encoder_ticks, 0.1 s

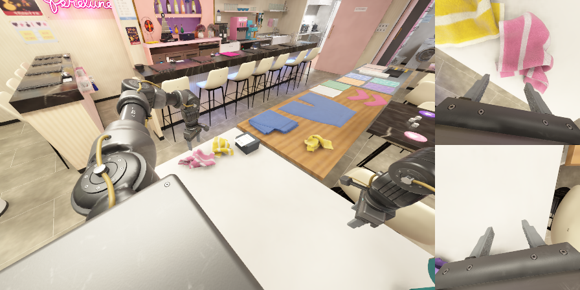R joints 98 5 -112 76 -71 4 -118, 607 -83 151, 14 -4 -99, 98 17 13, 60. L joints 98 74 -122 76 -67 8 25, 420 657 90, 0 0 -100, -93 -38 0, 74. Torso joints 754. Base. Head 50 42. Camera 104 64 677, 48 57 -67, 77 -64 0
3159,2103,776,2908,1242,2098,705,60,3160,2885,664,2910,1285,2139,2338,74,754,0,0,2048,2617,2526

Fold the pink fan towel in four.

3159,2103,776,2907,1242,2098,704,60,3141,2888,680,2895,1287,2140,2430,74,754,0,0,2048,2617,2526
